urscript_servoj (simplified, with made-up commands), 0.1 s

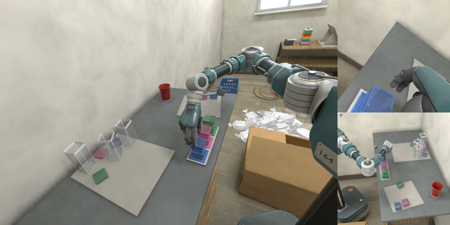R joints 84 100 -87 125 112 -57 -34, 364 -290 118, -5 4 -100, 61 79 0, 68, tips 16 5 124, 24 88 126, 6 88 125, -10 39 63, -22 40 58. Torso joints 607. Base. Camera 482 177 577, -4 -83 -56, -98 14 -13
servoj([1.4673, 1.7395, -1.5157, 2.1770, 1.9539, -0.9886, -0.5880])
rq_move(74)
set_thumb([0.016, 0.005, 0.124])
set_index([0.024, 0.088, 0.126])
set_middle([0.006, 0.088, 0.125])
set_ring([-0.010, 0.039, 0.063])
set_little([-0.022, 0.040, 0.058])
set_torso([0.607])
set_base([0.000, 0.000, 0.0000])

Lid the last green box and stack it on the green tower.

servoj([1.5039, 1.7543, -1.4124, 2.1266, 1.9191, -1.0551, -0.4036])
set_index([0.024, 0.089, 0.126])
set_ring([-0.010, 0.039, 0.065])
set_base([0.000, 0.000, -0.0003])
